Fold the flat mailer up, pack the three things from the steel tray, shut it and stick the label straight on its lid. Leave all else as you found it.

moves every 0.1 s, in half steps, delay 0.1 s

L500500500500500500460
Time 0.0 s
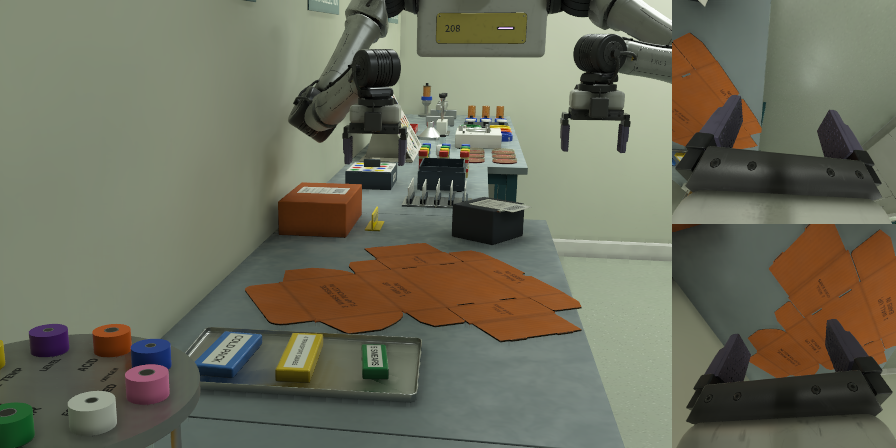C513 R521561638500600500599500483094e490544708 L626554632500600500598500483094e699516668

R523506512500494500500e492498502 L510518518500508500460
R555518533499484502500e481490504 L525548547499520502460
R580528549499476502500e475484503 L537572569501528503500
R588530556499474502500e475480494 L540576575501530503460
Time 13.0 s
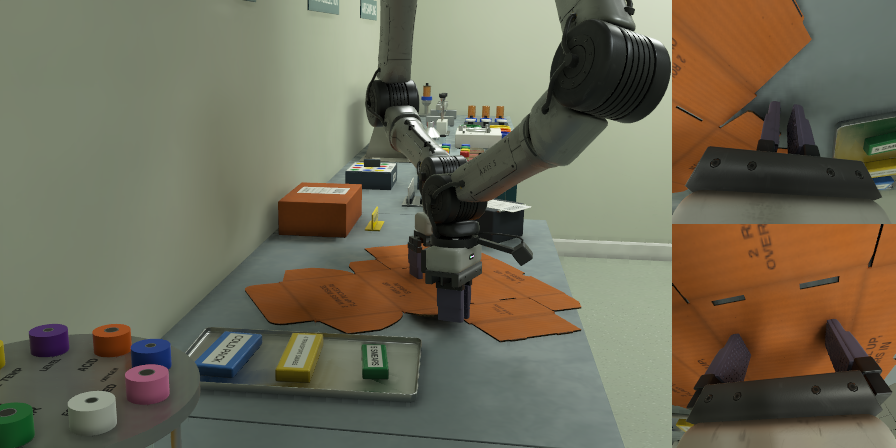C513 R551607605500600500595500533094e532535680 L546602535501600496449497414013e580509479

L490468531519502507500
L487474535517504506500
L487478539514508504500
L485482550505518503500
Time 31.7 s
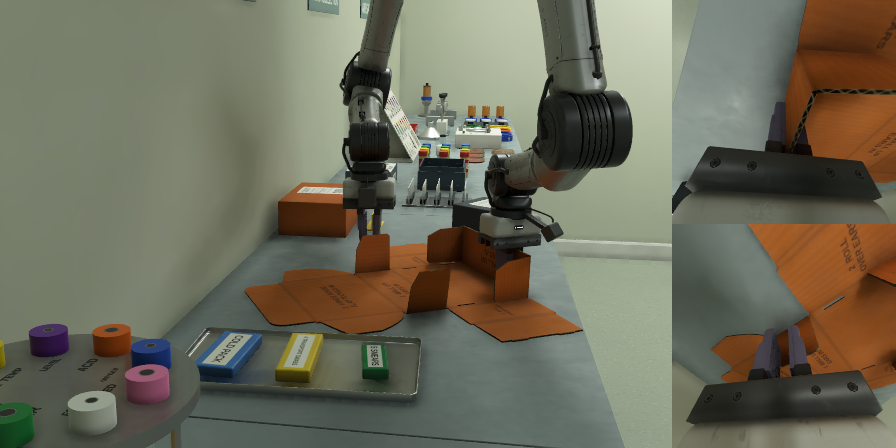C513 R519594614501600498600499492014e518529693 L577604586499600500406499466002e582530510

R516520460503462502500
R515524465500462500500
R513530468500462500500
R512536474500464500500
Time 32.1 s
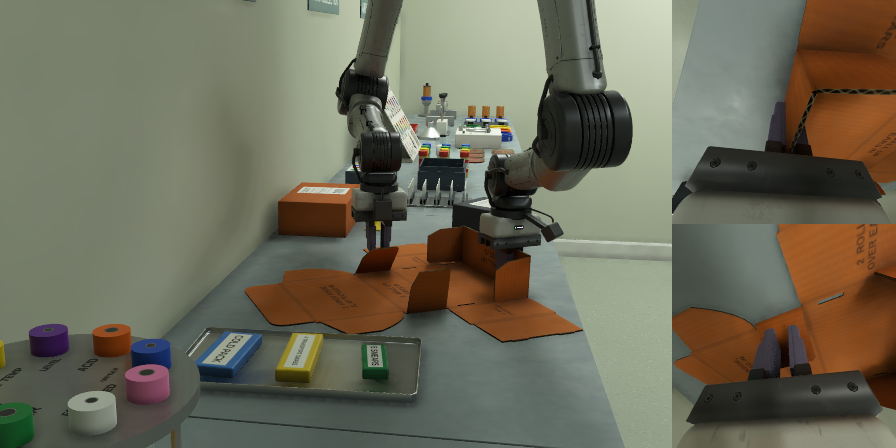C513 R522598606500600500598500519014e515531683 L577604586499600500406499466002e582530510

R508536484501478498500
R504526493500492500540
R500494500500500500540
R500464504500500500540
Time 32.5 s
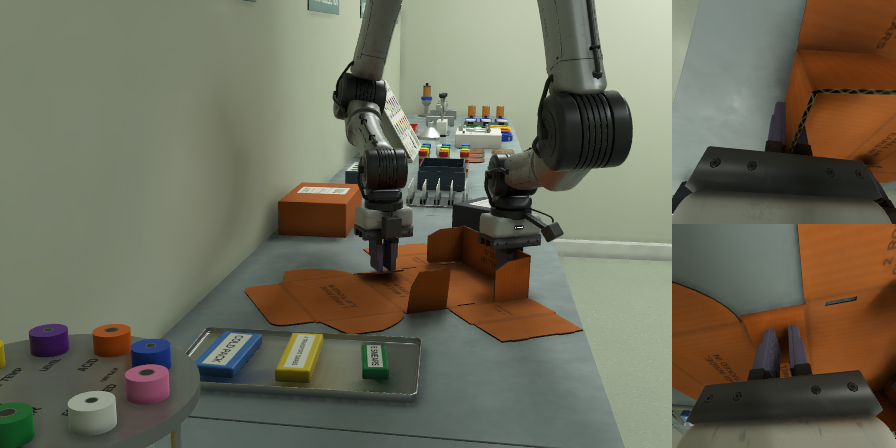C513 R524604602500600500594500533014e515532680 L577604586499600500406499466002e582530510

R497448508500500500540
R497450508500500500540
R498466503500500500540
R499488502500500500540
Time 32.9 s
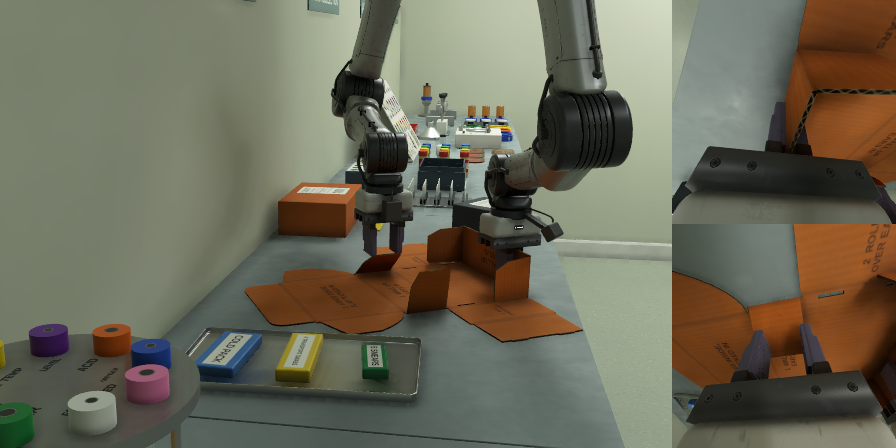C513 R523594603500600500594500533052e513531683 L577604586499600500406499466002e582530510

R499500502500500500540
R498504503500500500534
R496510510
R494520520
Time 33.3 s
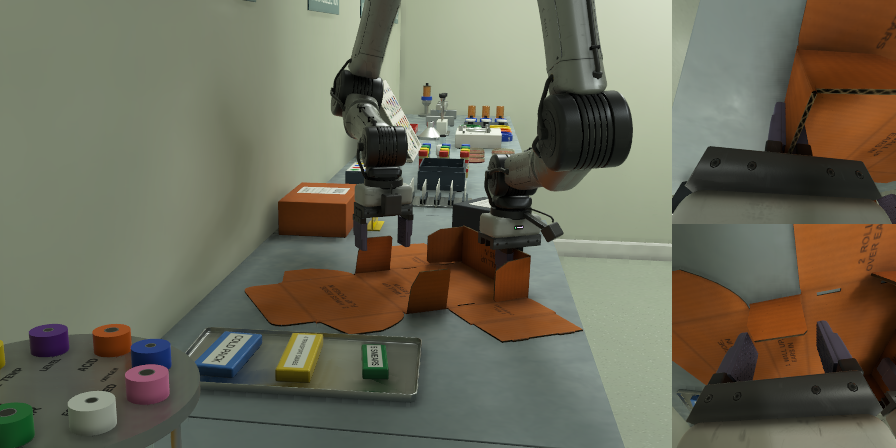C513 R523594603500600500594500533083e513531683 L577604586499600500406499466002e582530510

R493524526
R493526526
R493526526
R492524523
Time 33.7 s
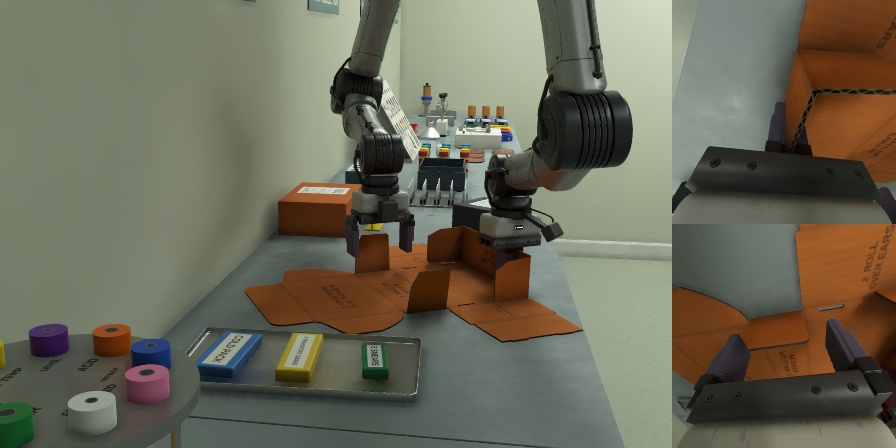C513 R522599608500600500594500533094e513530687 L577604586499600500406499466002e582530510

R495514516
hold
hold
hold
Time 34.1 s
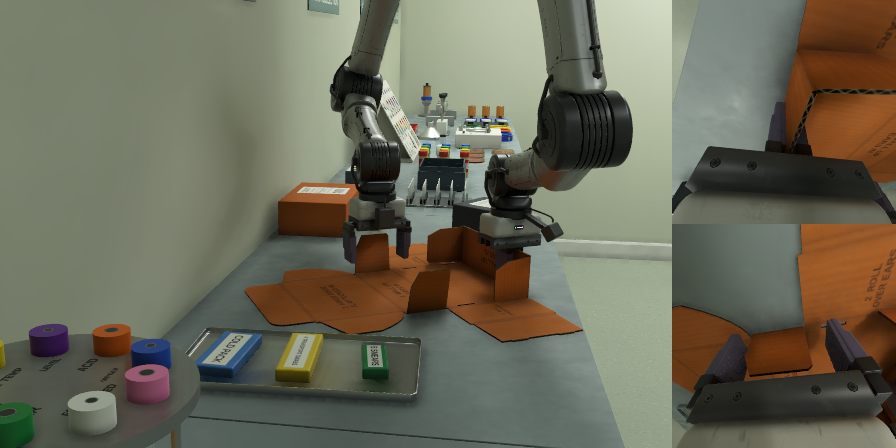C513 R521602611500600500594500533094e513529688 L577604586499600500406499466002e582530510

L503520499
R501500503 B501501499
L504520505498500499500e492504509 B501502497
R500502507500498500500 L505520508 B501503495
R502502508 L505520510499500497500 B502504494
R500500512500496500500 L506520513499500497500 B503505493
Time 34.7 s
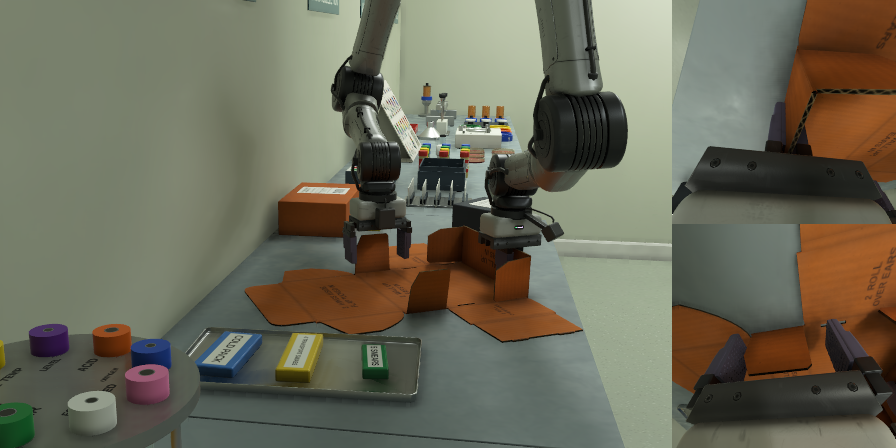C513 R521602611500600500595500532094e514529688 L577604586499600500406499466002e581530510

R501498510500496500500 L506520516499498497500 B504506491
R501500513500496500500 L507520519 B504507490
R500500514500496500500 L508520521498498499500 B504509488
R502500515500494500500 L508520524498496499500 B505510487
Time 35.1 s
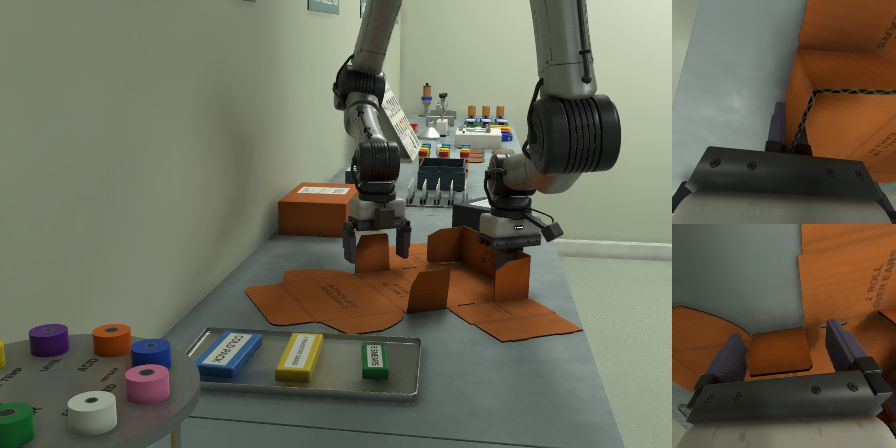C513 R521602611500600499595500533094e515528688 L577604586499600500406499466002e579532509

R501500517502494501500 L510520525499496497500 B506510486
R500500519502494501500 L509520527499496497500 B506511485
R501500520501494498500 L507520530501496498500 B505512484
R501500520500494500500 L507520533501496498500 B506513483
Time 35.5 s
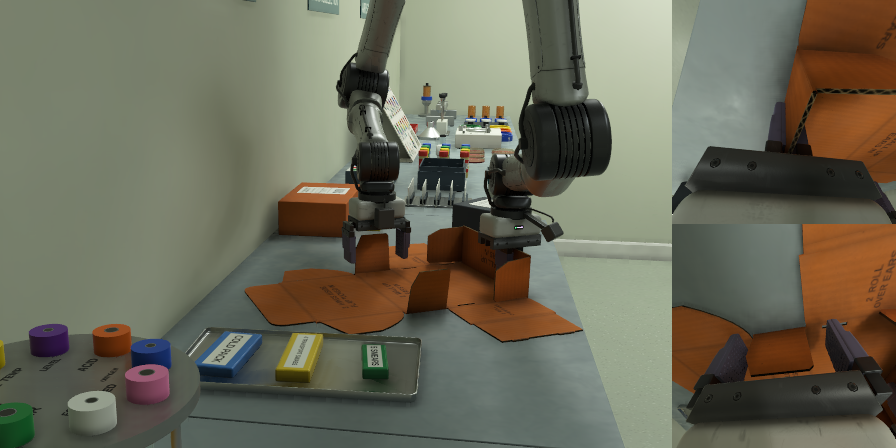C513 R521602611500600500594500533094e518527688 L577604586499600500406499466002e576533509

R500500522500494500500 L509520534501494498500 B506514482
R499500523500492500500 L508520536501494498500 B506515481
R502500523500492500500 L508520536500494500500 B507515480
R497500524500492500500 L508520536501494498500 B507515480
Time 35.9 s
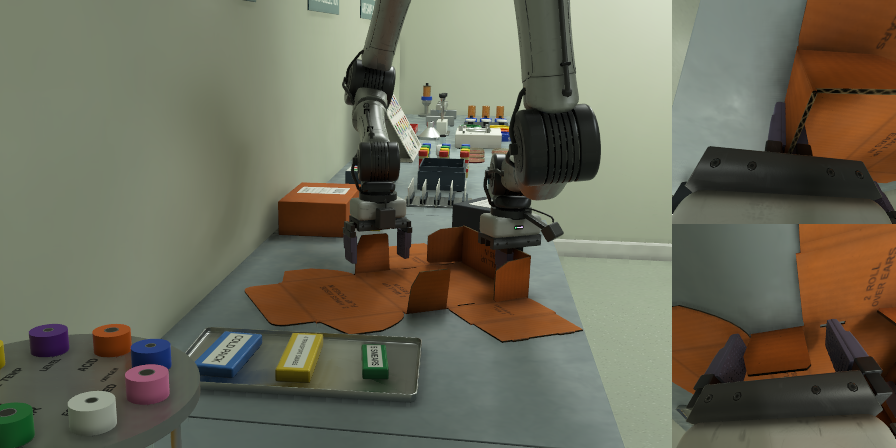C513 R521602611500600500595500533094e521525687 L577604586499600500406499466002e572535509

R497500524500492500500 L507520538501494498500 B506516479
R501500524500492500500 L506520539501494498500e500508540 B505516479
R498500525500492500500 L506520539500494500500e500508540 B506517479
R497500527500492500500 L506520539501494498500 B506517479
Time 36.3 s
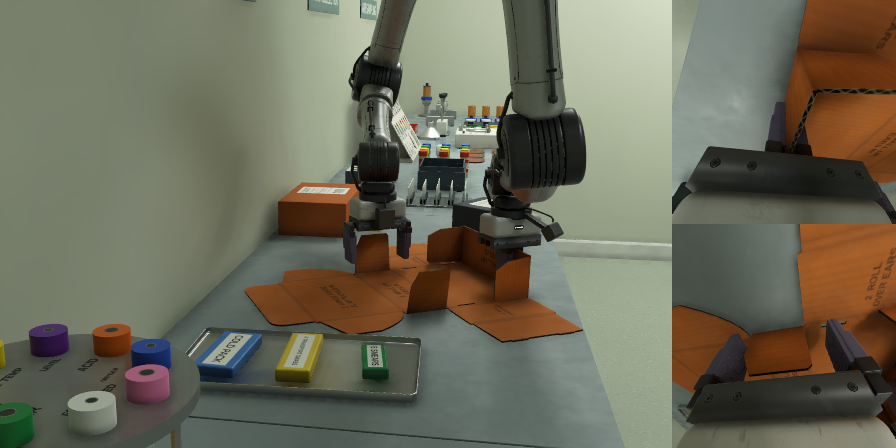C513 R521602611500600500595500532094e525523686 L578604586499600500406499466002e568536509

R495500526500492500500 L506520539501494498500 B505517479
R497500527500490500500 L504520538501494498500 B505517478
R495500526500492500500e486486515 L504520538501494498500 B505517479
R494500525500492500500 L504520538501494498500 B505516479
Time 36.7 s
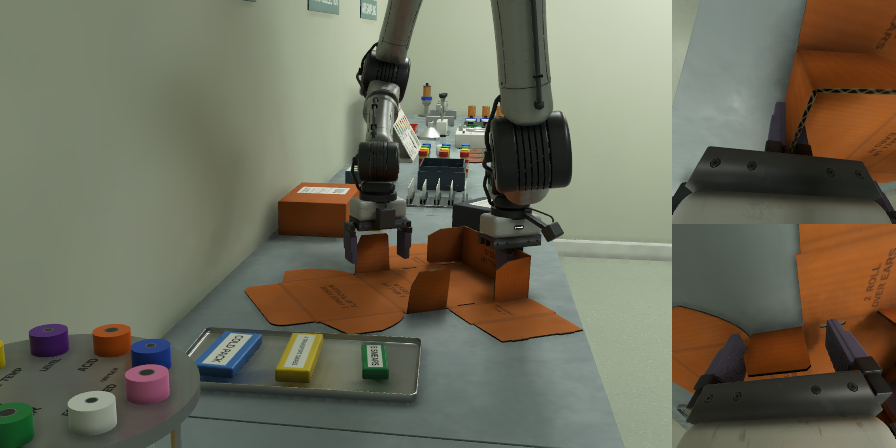C513 R521602611500600500595500532094e529520684 L577604586500600500406499466002e564537509

R495500523500492500500 L503520535500494500500 B504516480
R494500525500492500500 L502520534500494500500 B503516480
R495500523500492500500 L502520534501496498500 B503516481
R493500522500492500500 L503520533501496498500 B504515482
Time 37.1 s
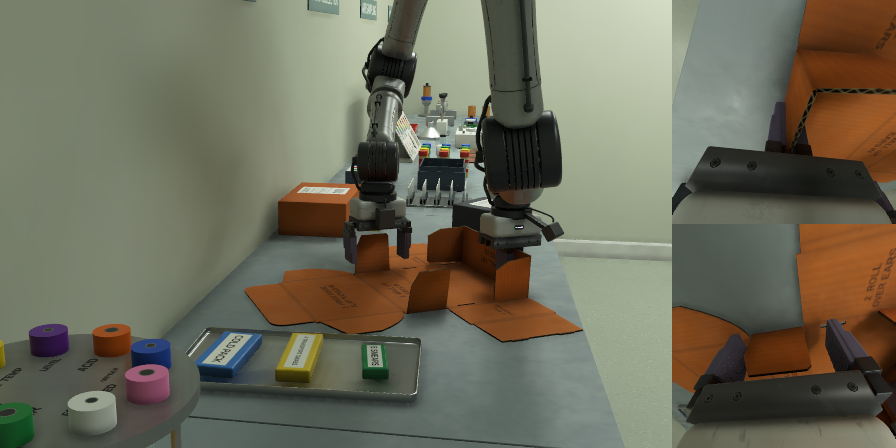C513 R521602611500600500595500532094e533517683 L578604586499600499406499466002e562537510

R494500520500494500500 L502520530501496498500 B503514483
R495500518500494500500 L501520529501496498500 B502513484
R498500518501494498500 L500520526501496498500 B502512484
R494500517500494500500 L501520524501498498500 B502511485
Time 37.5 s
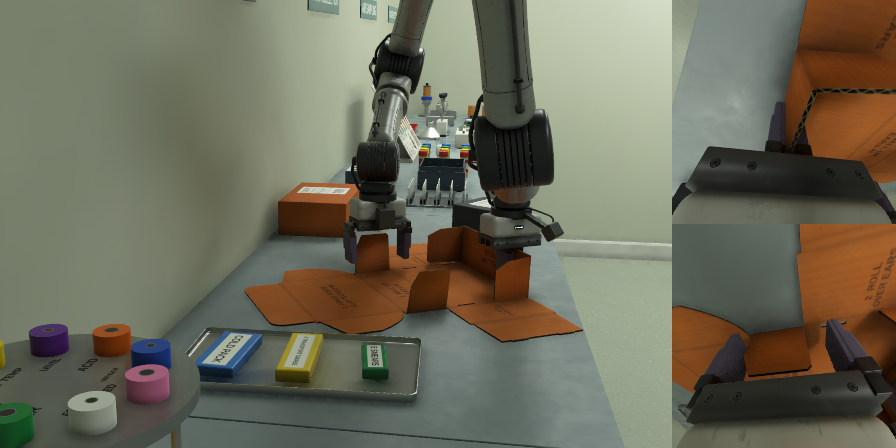C513 R521602611500600500595500532094e536515680 L578604586499600499406499466002e560536510

R494500517502496501500 L500520522501498498500 B501511487
R495500516502496501500 L500520519501498498500e495500523 B501510489
R497500512500496500500 L502520515e494500520 B501509490
R495500511500496500500 L501518513501500498500e496498517 B501507491
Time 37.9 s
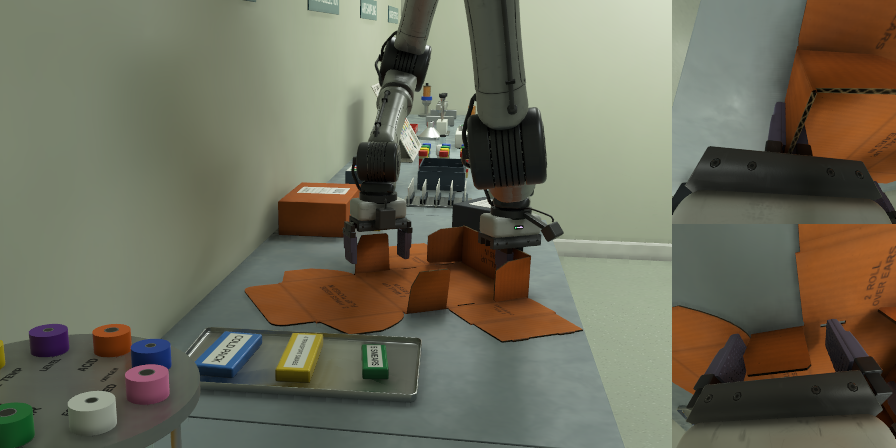C513 R521602611500600500595500532094e539514679 L578604586500600500406499467002e557536511

R499500509 L501518510500500500500 B501506492
R497500508500498500500 L501518506 B501505494
R498500506 L502518504501502498500 B500504495
R498500503500498500500 L500518500501502498500
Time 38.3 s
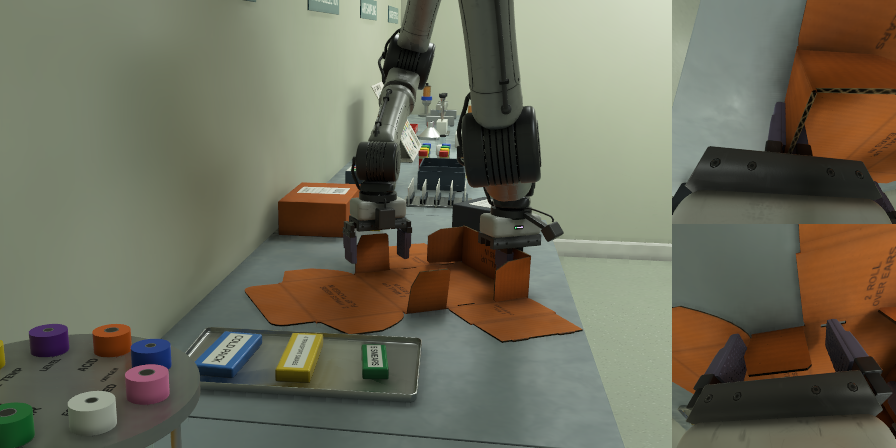C513 R521602611500600500595500532094e541513678 L578604586499600499406499467002e557535511

L502518497 B500501498
hold
hold
L500500500500500500500
Re518506497
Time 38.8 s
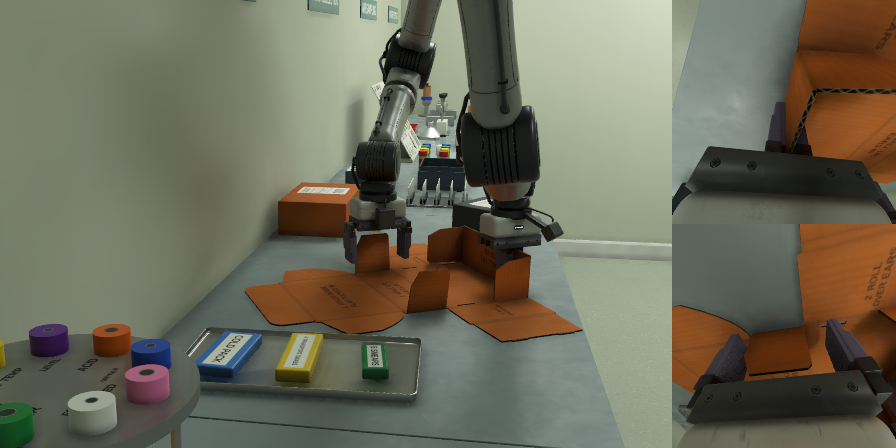C513 R521602611500600500595500532094e541513678 L578604586499600499406499467002e556535511

Re545512493
Re561516487
Re567516481 L503500499
Re567516477
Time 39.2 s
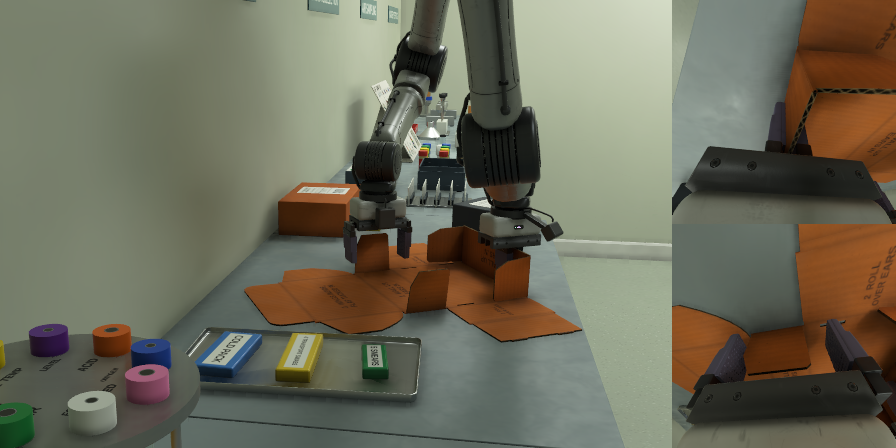C513 R521602611500600500595500532094e552516675 L577604586499600499406499467002e556535511

Re567516474
Re565516468
Re566516464
Re566516459
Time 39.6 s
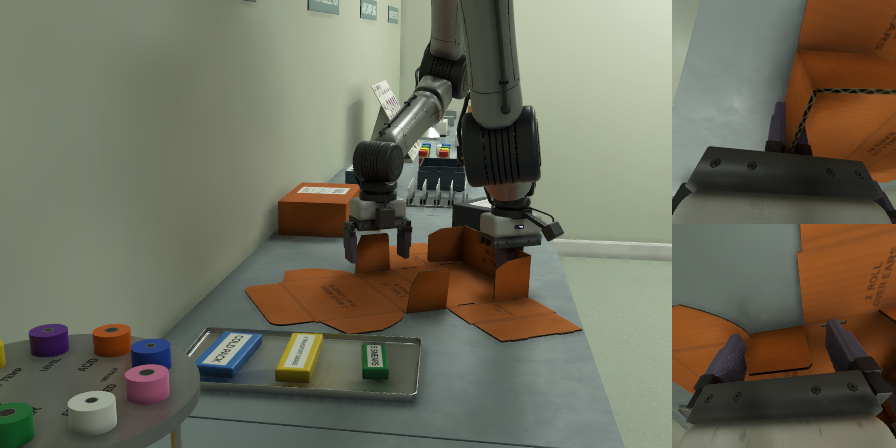C513 R521602611500600500595500532094e565519669 L578604586499600499406499467002e557535511

Re565518454
Re564516448
R498500499e562514440
Re561514434
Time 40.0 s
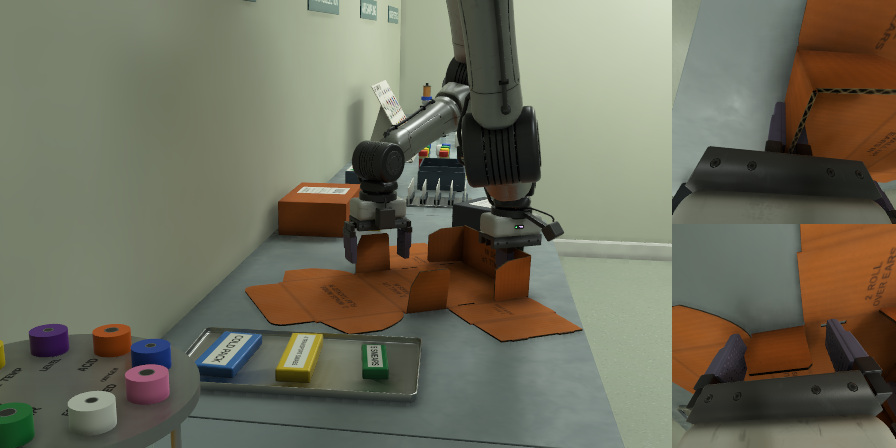C513 R521602611500600500595500532094e579522659 L578604586499600499406499467002e557535511

Re557514430
Re551512428
R500500500e532506449
hold
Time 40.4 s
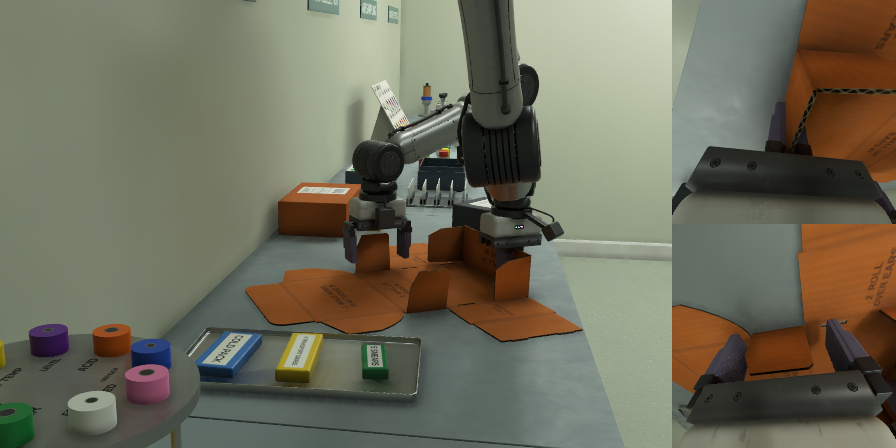C513 R521602611500600500595500532094e589524645 L578604586499600499406499467002e557535511

hold
hold
hold
L500510500
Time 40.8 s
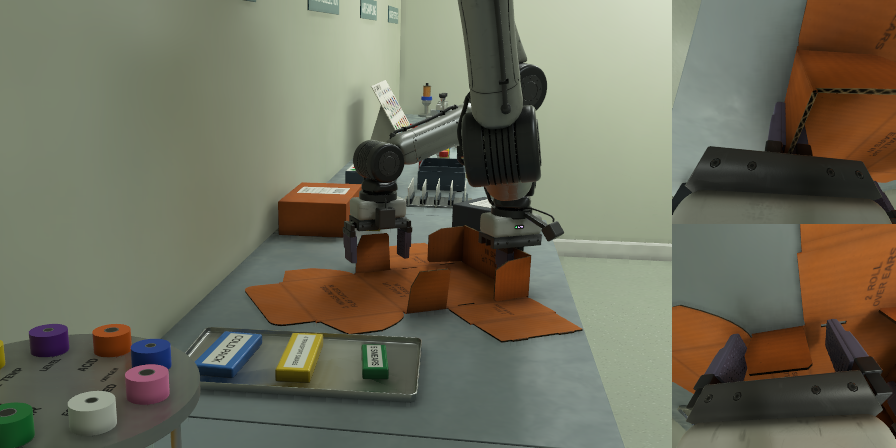C513 R521602611500600500595500532094e589524645 L578604586499600499406499467002e557535511

R500500500500498500500 L500518500501502498500
R509500501 L500522500
R518498505500498500500 L501526498
R522486507 L501530498
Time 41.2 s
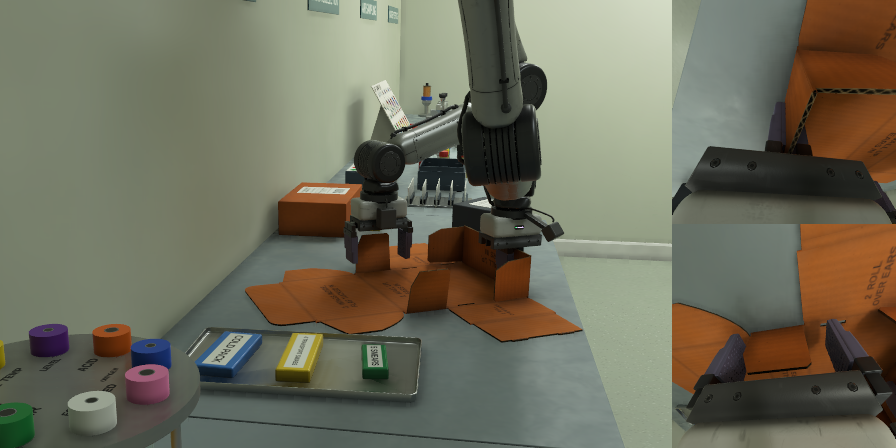C513 R523602611500600500594500533094e590523646 L578604587499600499406499467002e557535512

R521472508 L501534498
R526466512
R530466512
R535470513
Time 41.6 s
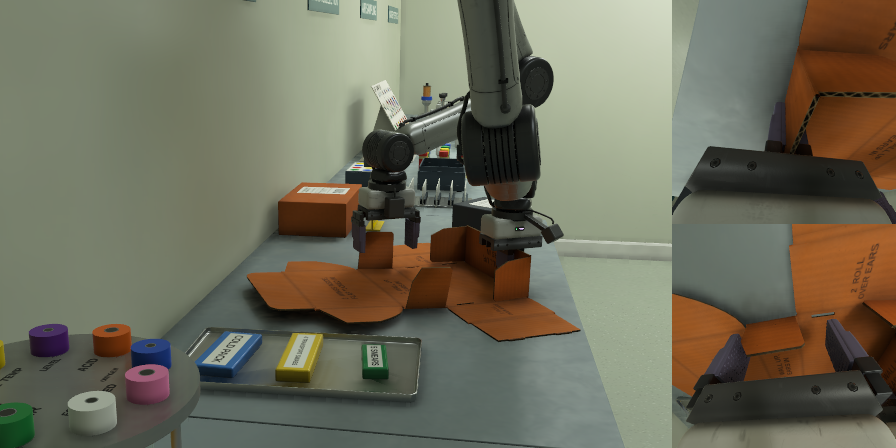C513 R526595612499600500594501533094e594520649 L578605587499600500405499469003e557535512

R538474515499500497476
R542480515
R546484517e533472512
R547488516e532472509
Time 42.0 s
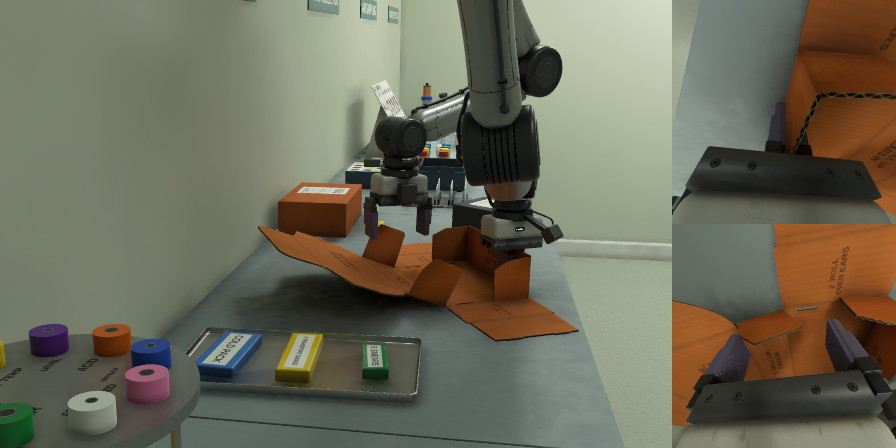C513 R533590614498600499594502534094e600514653 L578605587500600500405500470002e557535512

R550494515
R549500517
R549508517
R546514517502500497500
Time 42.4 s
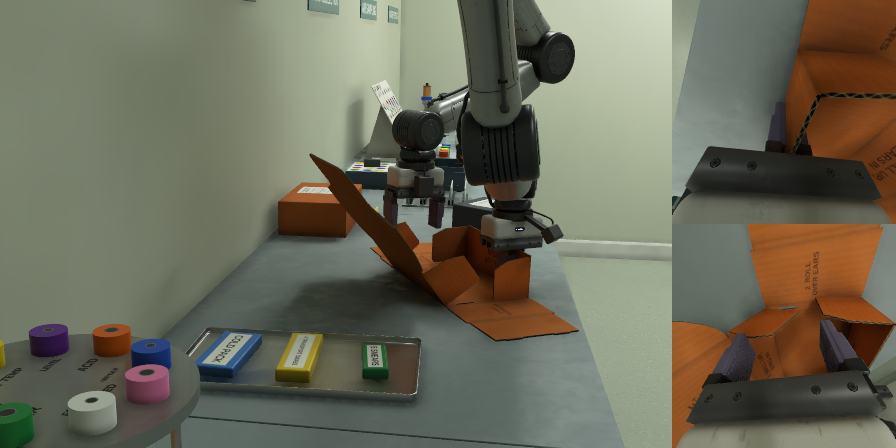C513 R540588617497600499594503534071e606508656 L578605587499600500405500470002e557535512

R539518513
R525516509
hold
hold
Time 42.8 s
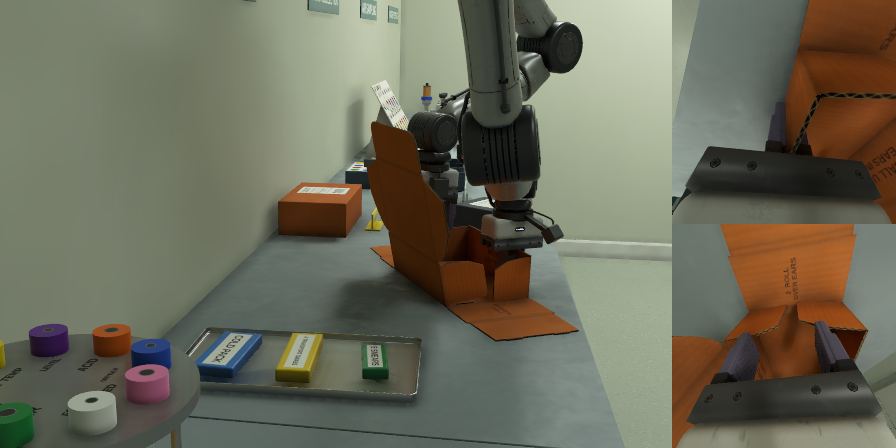C513 R546589619497600500594503534070e608505657 L578605587499600500405499470002e556535512

hold
R505510503499504497500
R508512505498506499500
R512514508498506499500 L496520495499496497500
R512514508499506497500 L496512495499498497500
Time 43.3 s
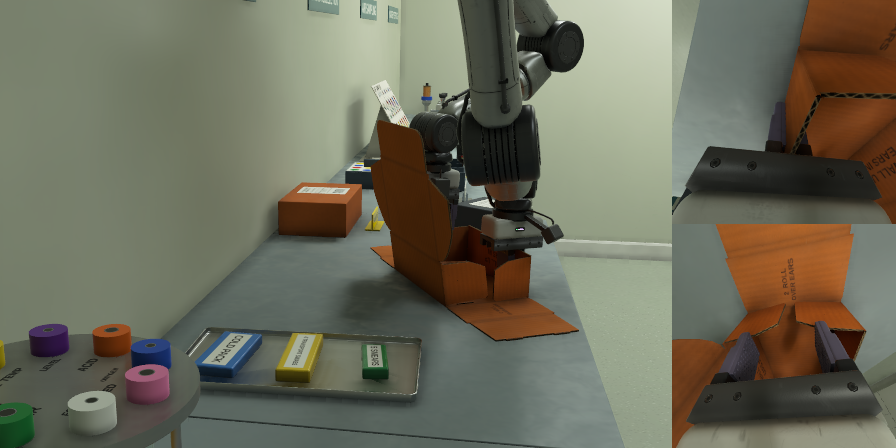C513 R546590619495600499595505531070e609504657 L578605587499600500405499470002e556535512

R514514497 L496504495500500500500
R517514485499502497500 L496496495500502500500
R518516476 L498494496
R517518473 L498494499500498500522
